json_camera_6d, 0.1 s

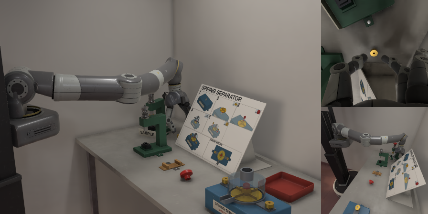R 88 92 2059, 12 97 22, 84 -21 49, 39, tips 0 -32 176, 30 116 165, 0 30 178, -30 125 157. Base. Camera 1528, -3 -96 -27
{"arm": {"position": [0.088, 0.092, 2.059], "rotation": [-0.523, -0.130, 0.843, 0.844, -0.215, 0.491], "gripper": 0.039, "thumb": [0.000, -0.032, 0.176], "index": [0.030, 0.116, 0.165], "middle": [0.000, 0.030, 0.178], "ring": [-0.030, 0.125, 0.157]}, "base": [0.000, 0.000, 0.000]}

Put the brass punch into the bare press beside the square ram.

{"arm": {"position": [0.089, 0.110, 2.061], "rotation": [-0.522, -0.130, 0.843, 0.845, -0.215, 0.490], "gripper": 0.039, "thumb": [0.000, -0.032, 0.176], "index": [0.030, 0.122, 0.159], "middle": [0.000, 0.030, 0.178], "ring": [-0.030, 0.125, 0.156]}, "base": [0.000, 0.000, 0.000]}
